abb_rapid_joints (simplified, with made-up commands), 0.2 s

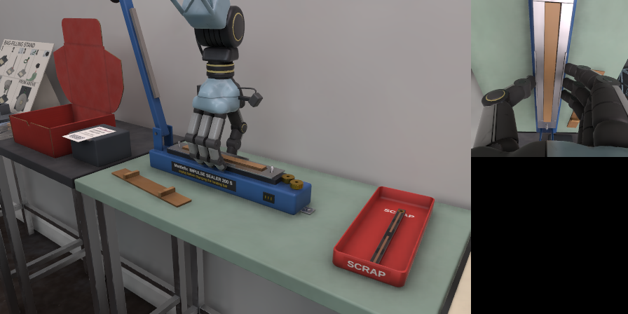R joints 78 61 55 98 120 -56 14, 582 -458 74, 0 0 -100, -97 22 0, 47, tips 0 -37 176, 30 34 178, 0 34 178, -30 34 178. Torso joints 531. Base. Camera -168 -847 382, 85 40 -35, 43 -90 0
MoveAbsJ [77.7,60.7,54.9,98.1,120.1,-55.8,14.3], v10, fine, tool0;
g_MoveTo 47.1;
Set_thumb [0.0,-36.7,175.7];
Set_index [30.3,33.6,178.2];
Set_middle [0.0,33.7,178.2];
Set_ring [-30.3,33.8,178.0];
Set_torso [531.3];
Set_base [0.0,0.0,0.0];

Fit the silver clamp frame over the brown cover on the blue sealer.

g_MoveTo 52.3;
Set_thumb [0.0,-43.7,179.7];
Set_index [30.3,49.6,183.2];
Set_middle [0.0,43.7,181.2];
Set_ring [-30.3,50.8,183.0];
